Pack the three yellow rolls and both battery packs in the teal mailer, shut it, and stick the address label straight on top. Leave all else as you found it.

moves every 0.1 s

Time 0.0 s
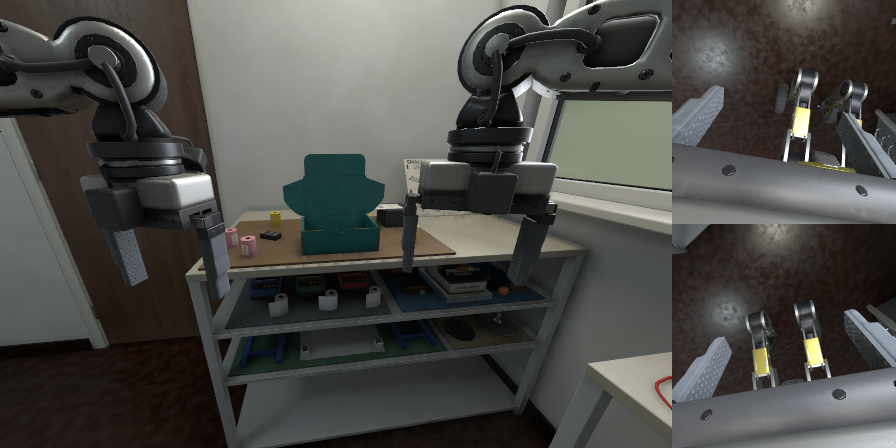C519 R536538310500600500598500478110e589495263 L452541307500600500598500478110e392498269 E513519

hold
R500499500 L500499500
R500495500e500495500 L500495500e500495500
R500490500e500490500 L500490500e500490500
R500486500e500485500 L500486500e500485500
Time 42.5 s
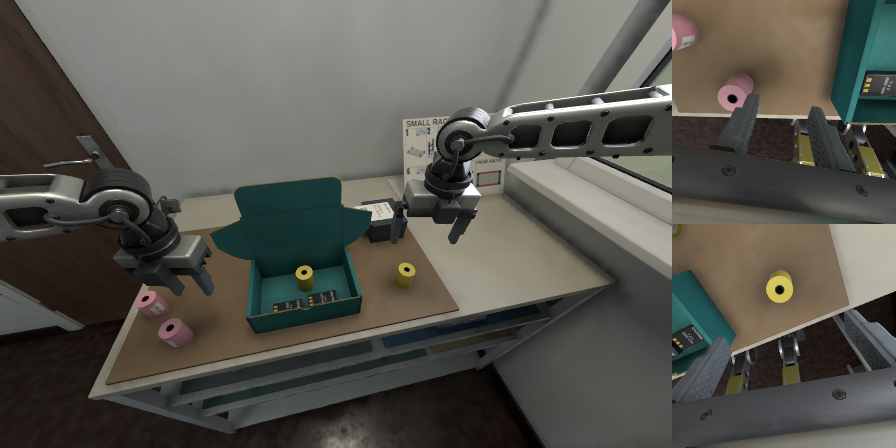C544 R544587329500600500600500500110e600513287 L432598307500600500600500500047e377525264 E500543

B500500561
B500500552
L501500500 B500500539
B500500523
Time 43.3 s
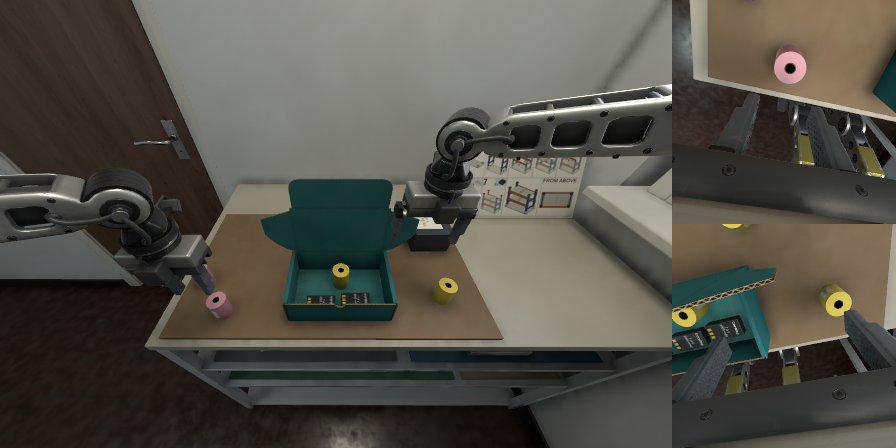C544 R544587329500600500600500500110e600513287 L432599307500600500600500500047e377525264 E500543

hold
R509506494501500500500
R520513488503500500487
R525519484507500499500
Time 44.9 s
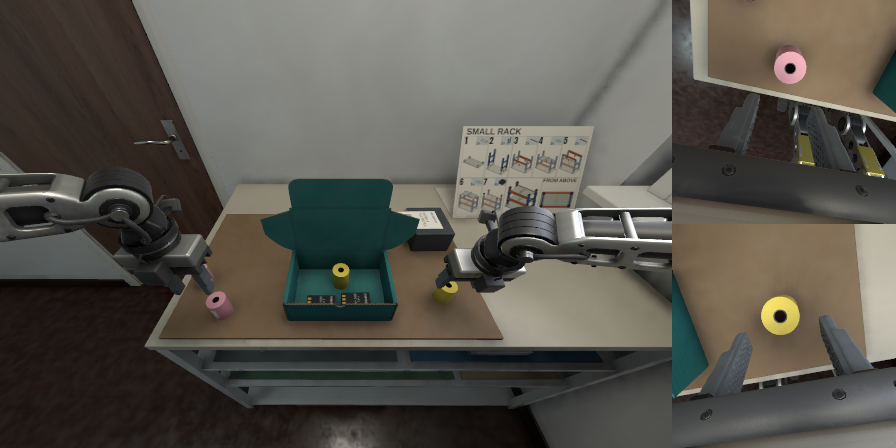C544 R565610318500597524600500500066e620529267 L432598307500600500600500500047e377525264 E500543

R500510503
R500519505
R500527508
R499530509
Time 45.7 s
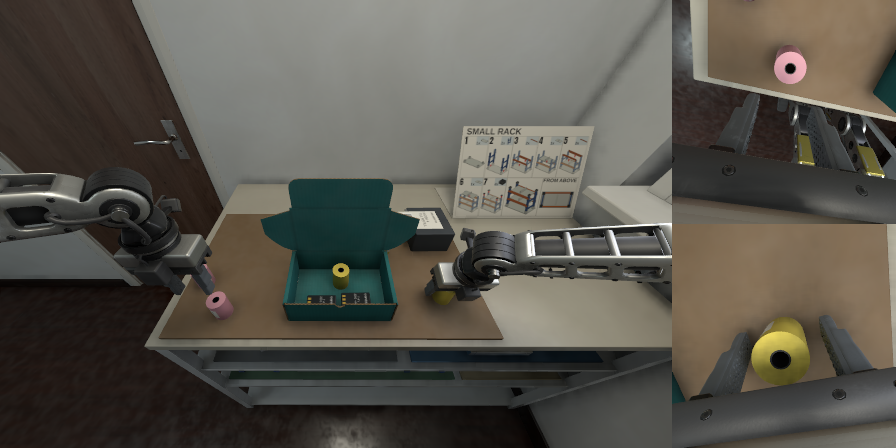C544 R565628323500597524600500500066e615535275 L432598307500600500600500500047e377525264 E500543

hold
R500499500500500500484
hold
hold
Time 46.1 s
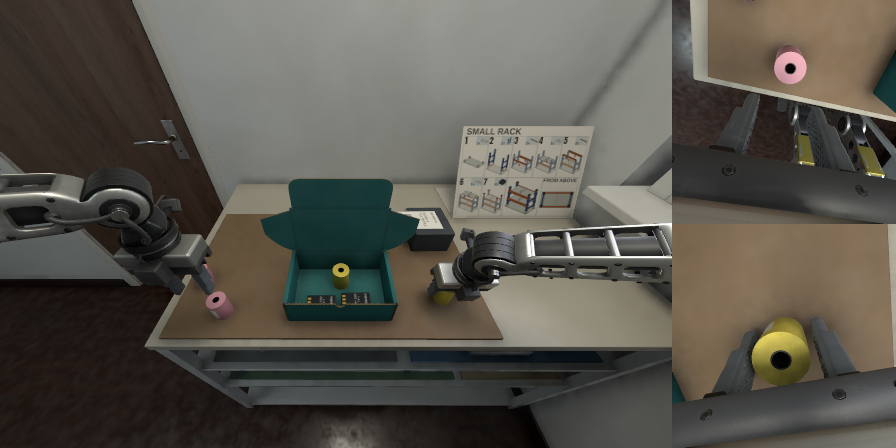C544 R565627323500597524600500500050e615535275 L432598307500600500600500500047e377525264 E500543

hold
R500500500500500500485
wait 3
R500500500500500500494
hold
hold
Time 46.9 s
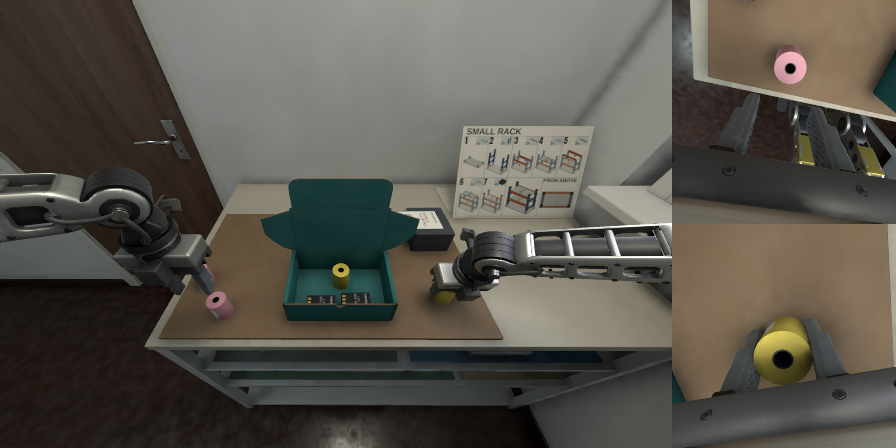C544 R565627323500597524600500500040e615535275 L432598307500600500600500500047e377525264 E500543

R500488500
R498475501
R488467502
R476466504e493484510
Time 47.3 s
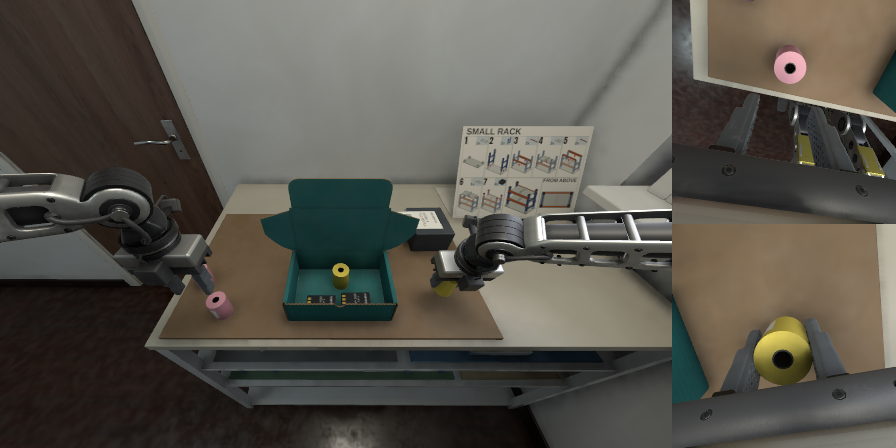C544 R562616323500597524600500500040e616532274 L432598307500600500600500500047e377525264 E500543

R466467506500500500500e484483520
R461468507
R461472506
R463477506
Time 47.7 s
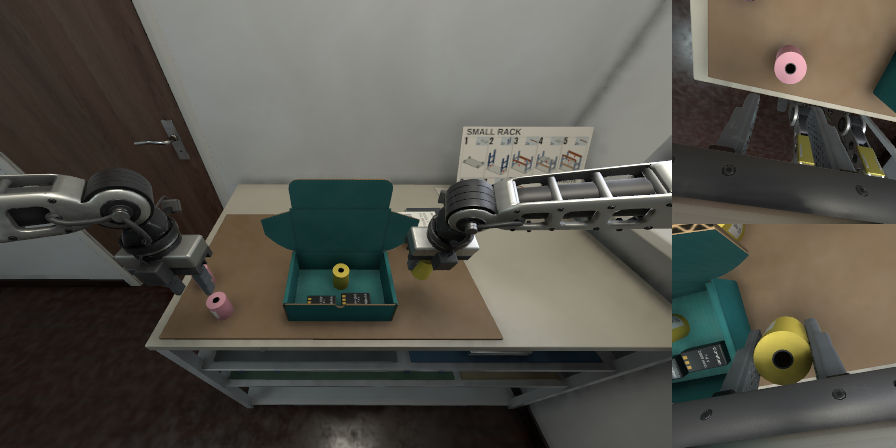C544 R545603326500597524600500500040e608525283 L432599307500600500600500500047e377525264 E500543

R460483509
R454491511
R453506512
R458519513e458508525
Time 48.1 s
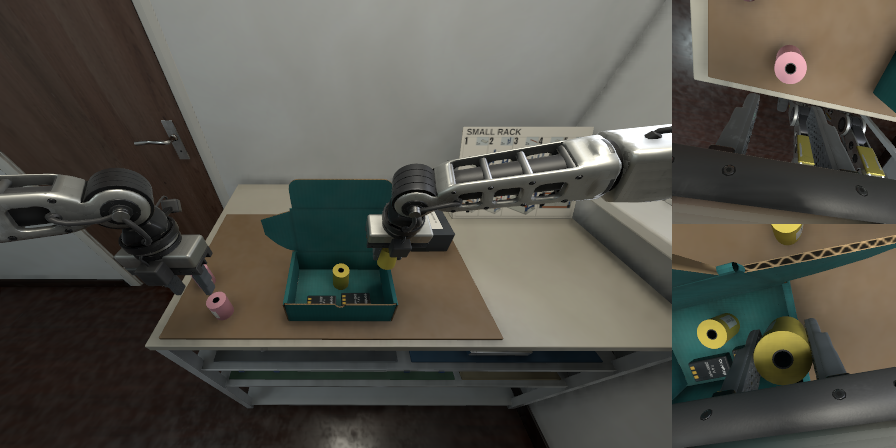C544 R525603331501597524600500499040e592524295 L432599307500600500600500500047e377525264 E500543

R470527510e469514517
R482531506e478518511
R493532503
R499530501
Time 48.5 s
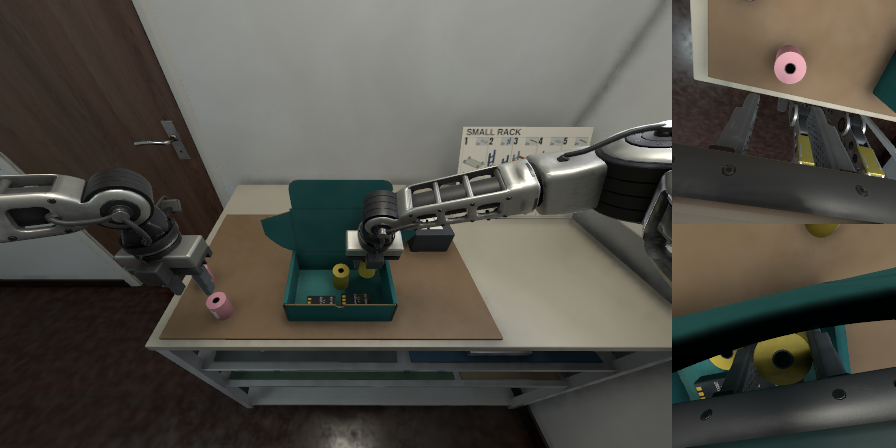C544 R518616333500597524600500500040e581531301 L432599307500600500600500500047e377525264 E500543

R501527500
R500523500
R500518500
R500514500
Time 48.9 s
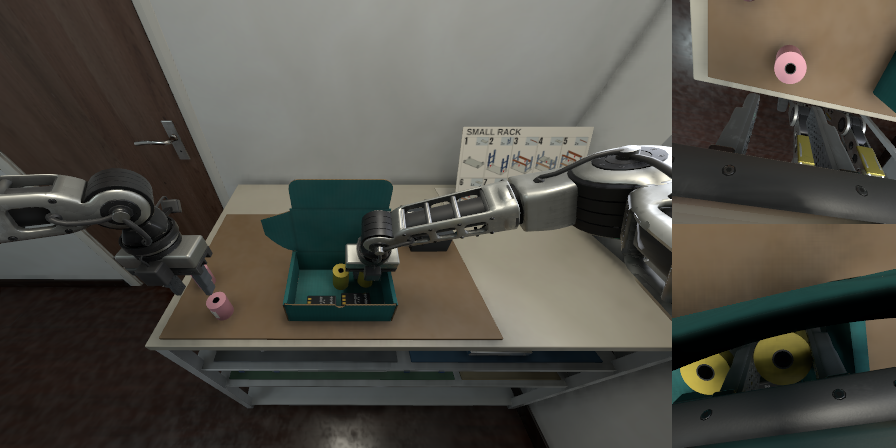C544 R518626333500597524600500500040e579538302 L432599307500600500600500500047e377525264 E500543

R501508500
R500503500500500500510
hold
hold
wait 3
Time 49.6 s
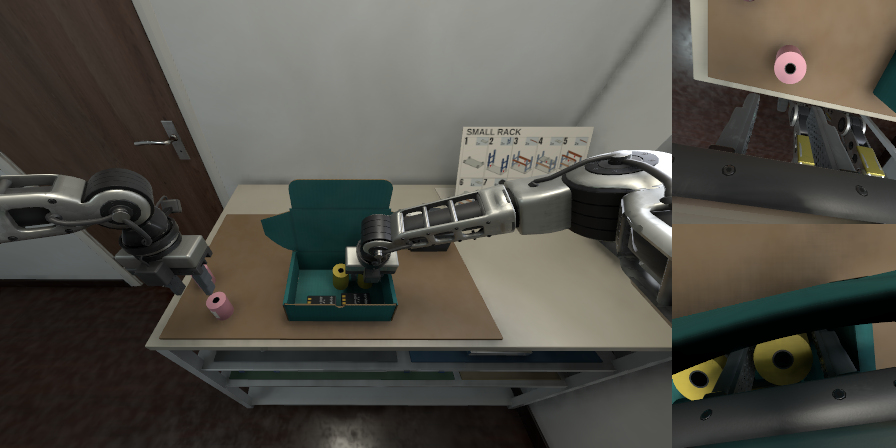C544 R518627333500597524600500500050e579539302 L432599307500600500600500500047e377525264 E500543

R500486500
R501471500
R501462499
R503460497499501500500
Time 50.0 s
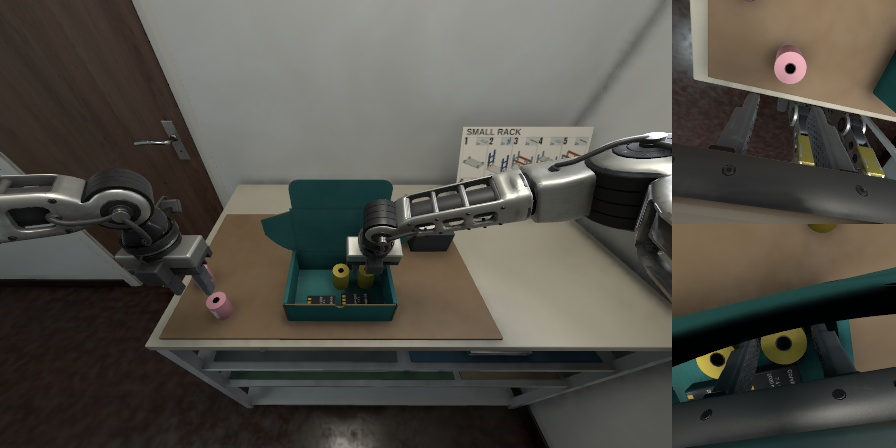C544 R519616333500597524600500500050e581533301 L432599307500600500600500500047e377525264 E500543

R511457493498505500500
R519455488497509500500
R525455486495512500500
R527456487494514501503
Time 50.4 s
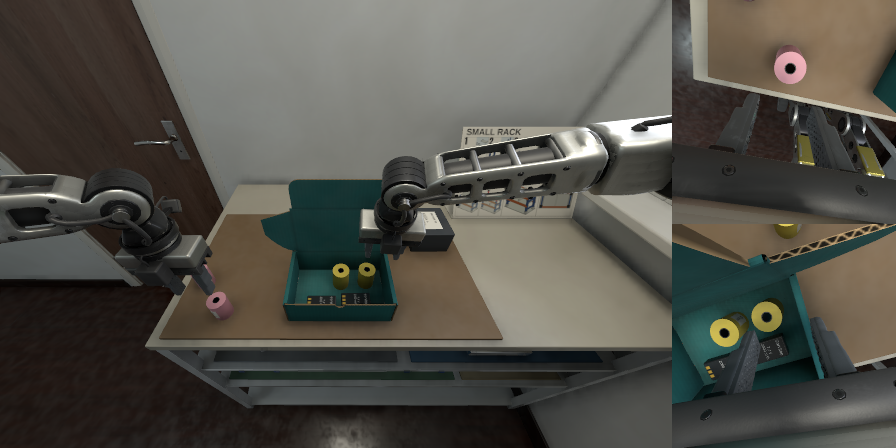C544 R526597329502598520599500487050e590522296 L432599307500600500600500500047e377525264 E500543

R529456494493516502500e523478481
R530458503492517502506
R527465516492519503500
R522474527493520505505
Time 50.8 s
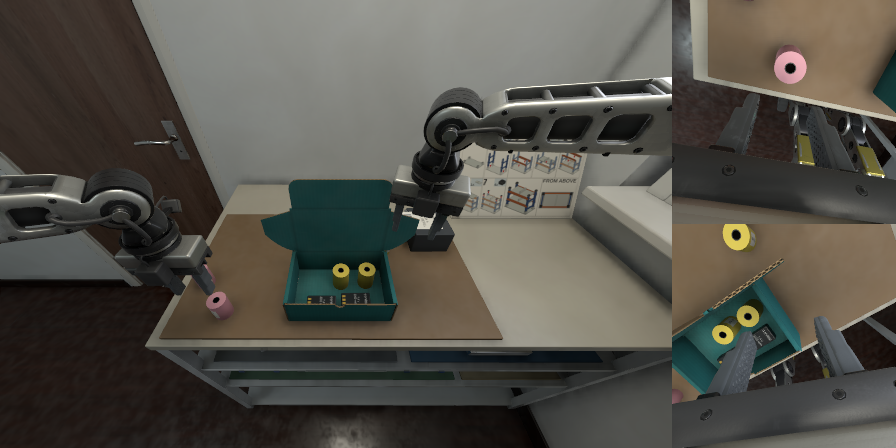C544 R539579330502600508593501462057e599515289 L432599307500600500600500500047e377525264 E500543

R515486538494521505500
R508499545495522505504
R500514546496522504500
R494527544497521503500
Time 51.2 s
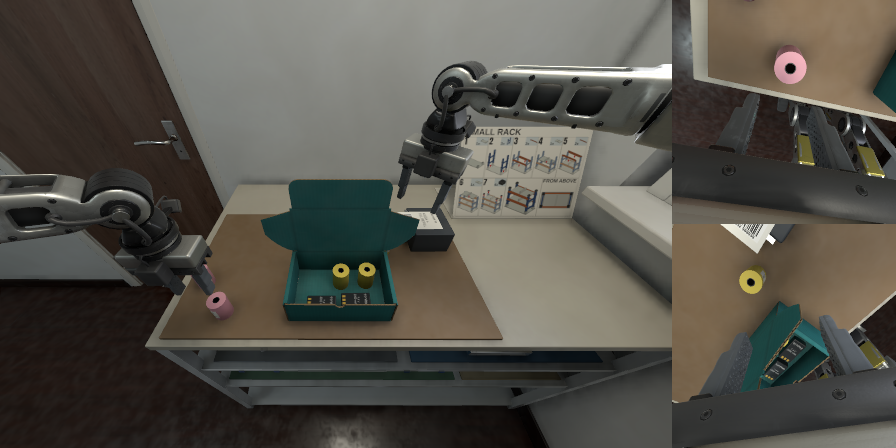C544 R543577348495600500575504434066e593518294 L432599307500600500600500500047e377525264 E500543

R489538535499519500500
R487546525500517498500
R486551514501514497500
R488552505501510496500e479522509
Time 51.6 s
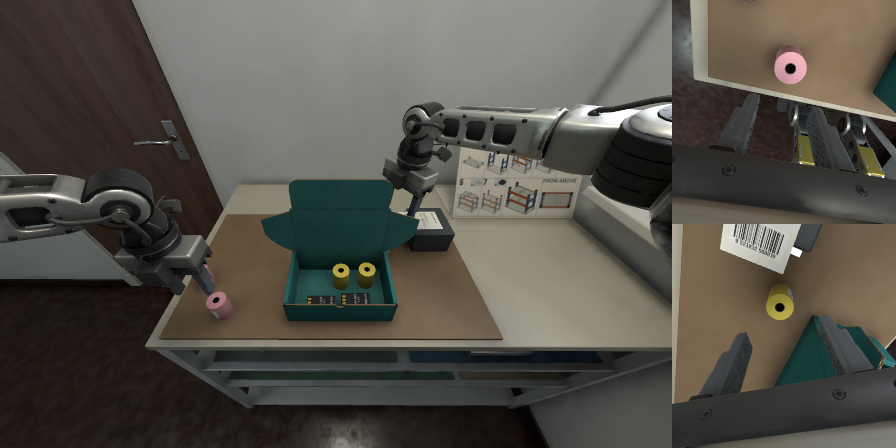C544 R538596360496600499555501416066e580528302 L432599307500600500600500500047e377525264 E500543

R492544500501506496500e484517506
R495532499501503498500
R498518499
hold
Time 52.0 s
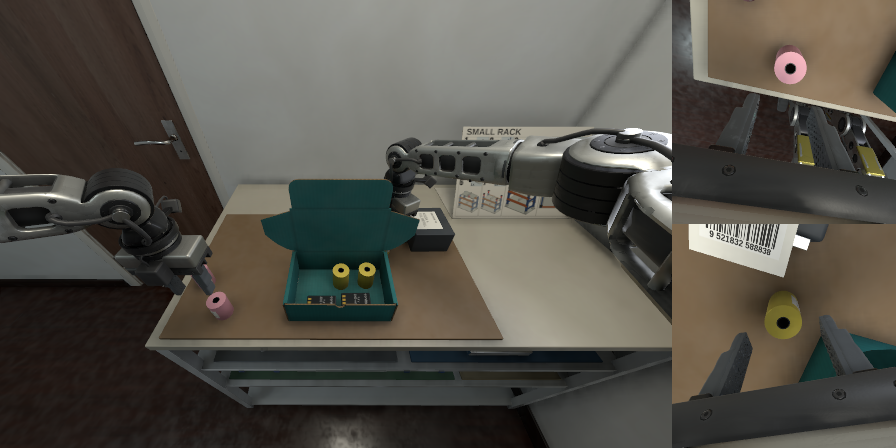C544 R535610360500600500550500413066e575534303 L432599307500600500600500500047e377525264 E500543

hold
hold
R500510500
R500521500
